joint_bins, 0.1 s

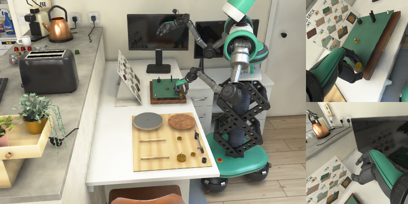R joints 42 16 -8 116 7 -91 79, 604 -199 382, 59 50 -64, 65 -76 1, 20, tips 14 23 124, 15 71 126, 7 44 74, -10 40 66, -22 39 59. L joints 9 51 -35 131 21 -65 36, 387 139 71, 1 0 -100, -94 34 -1, 36, tips 15 -21 124, 24 -72 125, 6 -72 125, -10 -40 66, -22 -40 59. Torso joints 265. Base. Camera 184 1952 1034, 19 -85 -49, -98 -21 -2

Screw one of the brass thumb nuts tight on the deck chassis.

128 128 128 128 128 128 128 53 128 128 128 128 128 128 128 128 128 128 128 128 128 128 128 127 116 126 128 109 110 146 95 128 128 128 128 128 128 128 128 128 128 128 128 128 128 128 128 128 128 128
